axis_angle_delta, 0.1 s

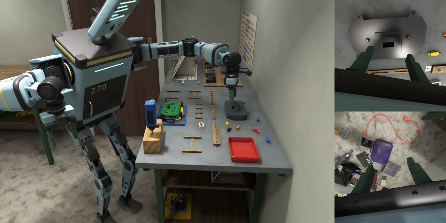R 352 -376 144, 1 0 -100, 17 99 0, 70. L 606 460 93, 9 3 -100, 33 -94 0, 70. Base. Camera 1211 -695 650, -62 65 -44, 74 68 -4

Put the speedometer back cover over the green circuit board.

right position: 0.0 0.0 0.0
left position: 2.0 1.8 -0.6; rotation: 0.02 -0.03 1.00 13.3
base: 0.0 0.0 0.0
